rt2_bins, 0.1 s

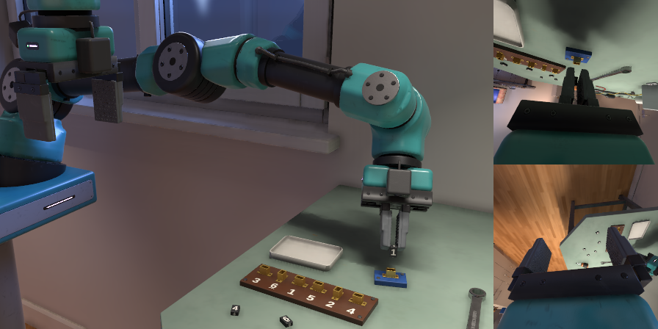R 563 -186 250, 0 0 -100, 0 100 0, 94. L 882 78 57, 14 -52 -84, 96 28 -1, 9. Camera 1011 -601 373, -45 84 -29, 88 47 0

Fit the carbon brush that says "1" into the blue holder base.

0 128 128 128 128 128 128 0 128 129 127 128 127 129 237
